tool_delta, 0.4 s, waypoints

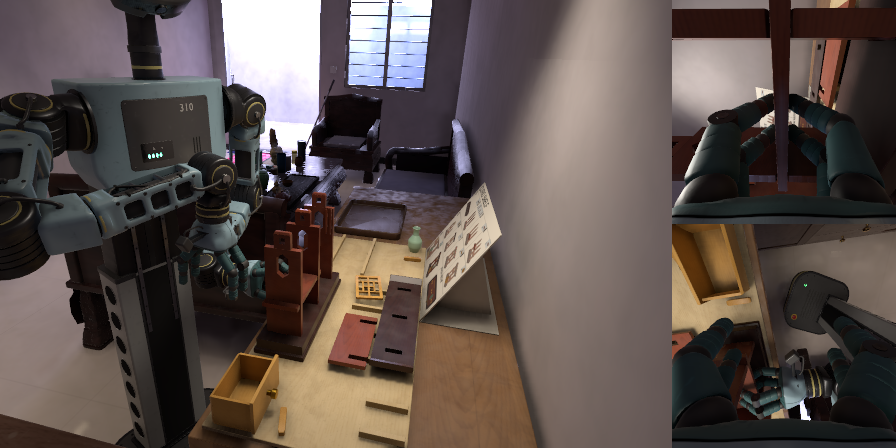R -228 424 698, -7 100 -2, -94 -6 35, 97, tips 19 -57 131, 19 57 131, -19 57 132, -19 -56 132. L -90 505 828, 97 -1 -26, 2 100 1, 3, tips 19 8 130, 19 -11 131, -19 -11 130, -19 9 131. Base. Camera 628, 1 39 92, 100 -3 0

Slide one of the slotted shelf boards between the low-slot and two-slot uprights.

R500497501503500500498t500503500i500498500m500498500r500502500 L500500503500500500497t500477486i500537473m500535474r500465475 B500500500
